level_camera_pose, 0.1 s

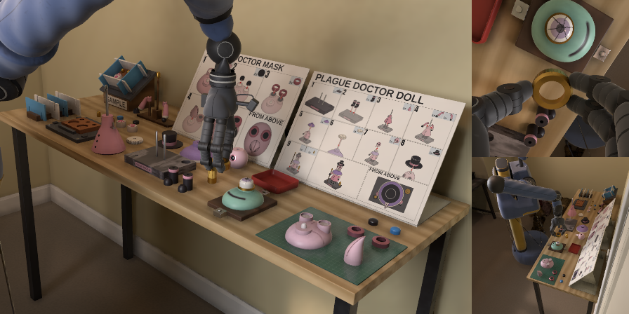R -16 458 1172, 1 100 -1, -35 -1 -94, 40, tips 0 -32 176, 15 31 178, -15 31 178. Base. Camera 559, 2 36 93, 100 -5 0
R496614543501600499465499406040t500500500i500500500m500500500 B500500500

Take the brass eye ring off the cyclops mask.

R491619545500600499451499413025t500514496i500488497m500489497
